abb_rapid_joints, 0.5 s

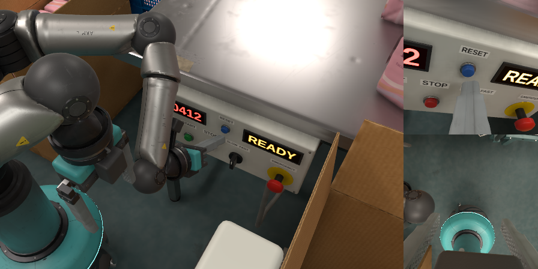R joints 121 13 -95 78 119 -98 66, 400 15 932, 0 0 -100, 0 -100 0, 80. L joints 96 35 -125 105 52 -115 -5, 427 325 732, 21 88 -42, 92 -3 40, 0. Torso joints 20. Camera 643 -141 1415, -30 53 -79, 87 48 0
T_ROB_R: MoveAbsJ [121.0,12.9,-95.1,78.1,119.2,-98.0,65.9], vmax, fine, tool0;
T_ROB_R: g_MoveTo 80.0;
T_ROB_L: MoveAbsJ [95.7,34.8,-125.0,104.7,52.5,-114.8,-5.4], vmax, fine, tool0;
T_ROB_L: g_MoveTo 0.0;
Set_torso [19.9];

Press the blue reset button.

T_ROB_R: MoveAbsJ [121.0,12.8,-95.1,78.0,119.2,-98.1,65.9], vmax, fine, tool0;
T_ROB_L: MoveAbsJ [96.9,37.5,-126.2,104.8,52.5,-113.8,-8.1], vmax, fine, tool0;
T_ROB_L: g_MoveTo 1.1;
